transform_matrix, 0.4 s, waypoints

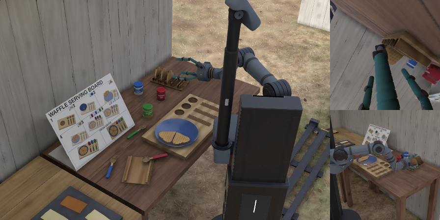R 685 386 89, 38 91 -16, -30 -5 -95, 106. Base. Camera -1511 322 1468, 79 5 -61, 7 -100 0
matrix: 0.876 -0.304 0.375 0.685 -0.407 -0.046 0.912 0.386 -0.260 -0.952 -0.164 0.089; gripper: 0.106
base: 0.000 0.000 0.000

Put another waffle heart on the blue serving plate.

matrix: 0.876 -0.304 0.374 0.699 -0.407 -0.050 0.912 0.427 -0.258 -0.951 -0.167 0.063
